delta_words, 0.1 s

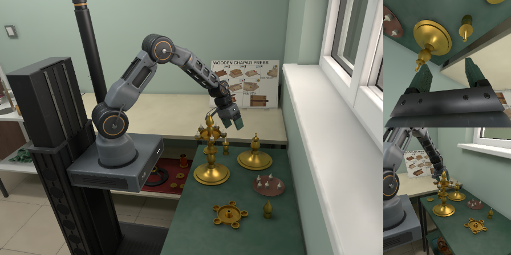R 157 595 1120, 35 94 -8, -55 27 79, 72. Base. Camera 757, -3 47 88, 100 6 0

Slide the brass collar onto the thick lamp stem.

R left 22 down 11 away 13 tipnear 7 ccw 17 tipright 1
